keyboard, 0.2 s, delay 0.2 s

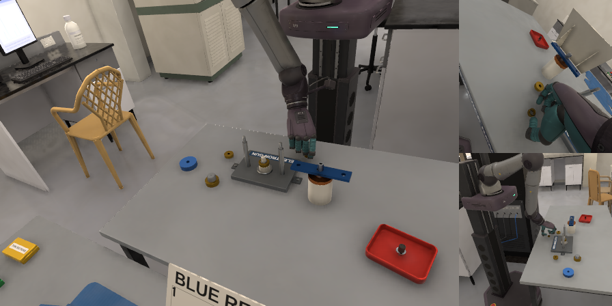R 148 565 711, 0 100 0, 3 0 -100, 17, tips 17 25 106, 17 70 108, 6 43 74, -10 40 66, -21 39 59. Base. Camera 578, -9 60 80, 99 15 0

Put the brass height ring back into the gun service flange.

> f5 i1
